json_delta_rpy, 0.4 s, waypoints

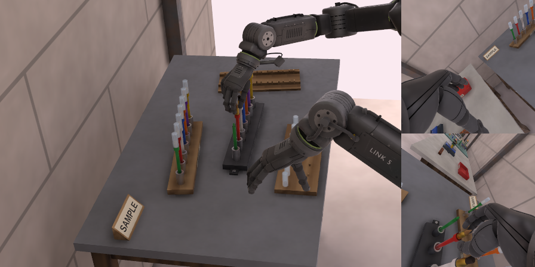R 551 -79 958, 12 7 -99, 44 89 12, 23, tips 12 22 104, 20 57 105, 5 57 105, -8 33 53, -18 33 47. L 364 437 1117, 0 0 -100, -100 0 0, 81, tips 13 10 103, 18 -89 104, 3 -90 105, -11 -90 102, -24 -88 86. Base. Camera 217 1435 1929, 23 -80 -56, -97 -22 -9

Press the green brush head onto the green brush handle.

{"right": {"position": {"x": -42.7, "y": -26.2, "z": 44.8}, "rotation": {"roll": -0.8, "pitch": 1.6, "yaw": 0.0}, "thumb": {"thumb_x": 0.1, "thumb_y": -0.8, "thumb_z": 0.0}, "index": {"index_x": 0.0, "index_y": -0.5, "index_z": -0.1}, "middle": {"middle_x": 0.1, "middle_y": 0.0, "middle_z": 0.1}, "ring": {"ring_x": 0.0, "ring_y": 1.0, "ring_z": 2.1}, "little": {"little_x": -0.1, "little_y": 0.0, "little_z": 3.1}}, "left": {"position": {"x": -0.1, "y": 0.0, "z": -0.1}, "rotation": {"roll": 0.0, "pitch": -0.1, "yaw": 0.0}}, "base": {"forward": 0.0, "left": -0.1, "turn_left": 0.0}}
